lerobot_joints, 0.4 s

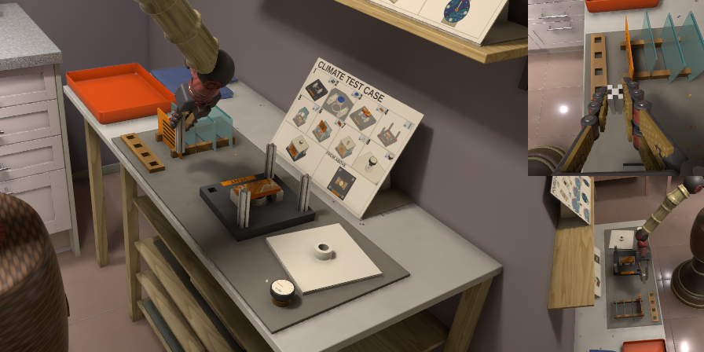R joints -21 18 56 64 -117 -45 -118, 586 406 167, -3 66 -75, 100 3 -1, 18. Torso joints 299. Camera 86 -856 836, 44 73 -52, 88 -48 7
{"j1.pos": -21.4, "j2.pos": 18.0, "j3.pos": 56.4, "j4.pos": 64.4, "j5.pos": -117.4, "j6.pos": -45.0, "j7.pos": -118.3, "grip.pos": 14, "t1.pos": 298.7}

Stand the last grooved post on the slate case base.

{"j1.pos": -12.6, "j2.pos": 18.3, "j3.pos": 56.9, "j4.pos": 65.1, "j5.pos": -120.0, "j6.pos": -48.8, "j7.pos": -123.4, "grip.pos": 8, "t1.pos": 298.7}
